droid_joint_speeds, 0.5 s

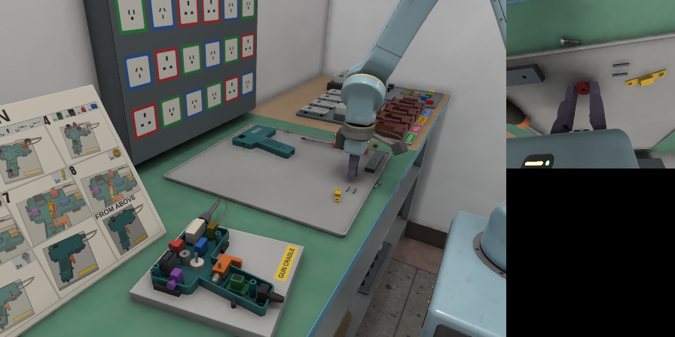R joints 26 26 19 135 -30 25 -1, 404 -63 29, -1 0 -100, -14 99 0, 20. Torso joints 410. Base. Camera 200 674 414, 48 -75 -46, -84 -55 1

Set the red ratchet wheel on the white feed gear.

[-0.25, -0.24, 0.20, -0.16, 0.16, 0.45, 0.14, 0.80, 0.000, 0.000, 0.000, 0.000]
